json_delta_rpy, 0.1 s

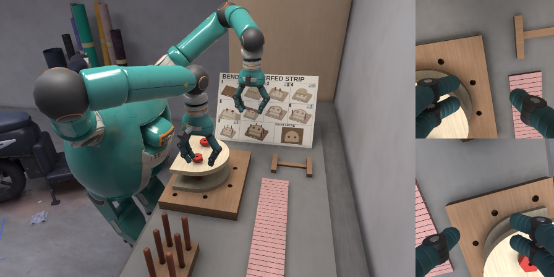R 381 -135 245, 0 -1 -100, -100 4 0, 48, tips 0 -33 146, 12 32 147, -12 32 147. L 430 173 265, 0 -1 -100, 100 -3 0, 48, tips 0 33 146, 12 -32 147, -12 -32 147. Base. Camera 710 -731 739, -38 75 -53, 91 42 -6

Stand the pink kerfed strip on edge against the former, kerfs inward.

{"left": {"position": {"x": 4.8, "y": -3.8, "z": -7.8}, "rotation": {"roll": 0.0, "pitch": -0.1, "yaw": 0.3}, "grip": 0.46, "thumb": {"thumb_x": 0.0, "thumb_y": 6.9, "thumb_z": 0.0}, "index": {"index_x": 0.0, "index_y": -6.8, "index_z": 0.0}, "middle": {"middle_x": 0.0, "middle_y": -6.8, "middle_z": 0.0}}, "base": {"forward": 0.4, "left": -0.1, "turn_left": 0.0}}
